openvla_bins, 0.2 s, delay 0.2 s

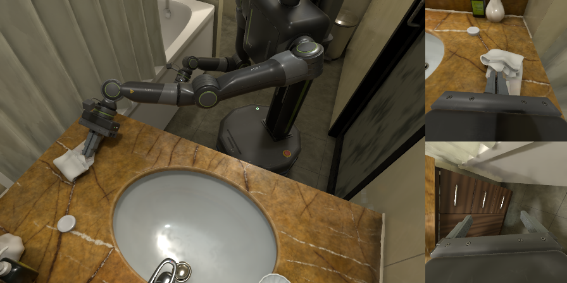R -209 -207 1314, -48 88 5, -9 -10 99, 110. L -388 34 817, -39 92 2, -89 -38 23, 4. Camera 1527, 4 -58 -81

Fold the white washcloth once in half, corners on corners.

128 128 128 128 128 128 255 128 128 128 128 128 128 11
